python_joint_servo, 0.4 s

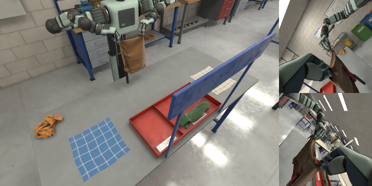R joints 112 93 94 129 44 -33 -87, 388 -221 365, 17 40 -90, 44 78 43, 0, tips 12 34 104, 18 43 106, 4 43 106, -11 38 102. L joints 119 44 77 130 20 -2 -68, 384 -43 360, 10 -43 -89, -22 87 -45, 0, tips 13 -31 105, 18 -42 105, 6 -41 106, -10 -38 102. Torso joints 836. Base. Camera 1161 -584 770, -58 39 -72, 57 82 -1
right.servo_j([1.956, 1.622, 1.633, 2.249, 0.771, -0.573, -1.516])
right.gripper.move(0.000)
right.move_thumb(0.012, 0.034, 0.104)
right.move_index(0.018, 0.043, 0.106)
right.move_middle(0.004, 0.043, 0.106)
right.move_ring(-0.011, 0.038, 0.102)
left.servo_j([2.083, 0.776, 1.336, 2.272, 0.347, -0.030, -1.181])
left.gripper.move(0.000)
left.move_thumb(0.013, -0.031, 0.105)
left.move_index(0.018, -0.042, 0.105)
left.move_middle(0.006, -0.041, 0.106)
left.move_ring(-0.010, -0.038, 0.102)
torso.move(0.836)
base.move(0.000, 0.000, 0.000)

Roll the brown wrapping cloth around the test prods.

right.servo_j([1.954, 1.617, 1.631, 2.242, 0.770, -0.573, -1.519])
right.move_thumb(0.016, 0.060, 0.090)
right.move_index(0.016, 0.026, 0.098)
right.move_middle(0.004, 0.035, 0.101)
left.servo_j([2.080, 0.775, 1.335, 2.266, 0.346, -0.034, -1.185])
left.move_thumb(0.016, -0.064, 0.089)
left.move_index(0.016, -0.025, 0.097)
left.move_middle(0.004, -0.031, 0.100)
left.move_ring(-0.010, -0.039, 0.102)
base.move(-0.001, 0.000, 0.000)
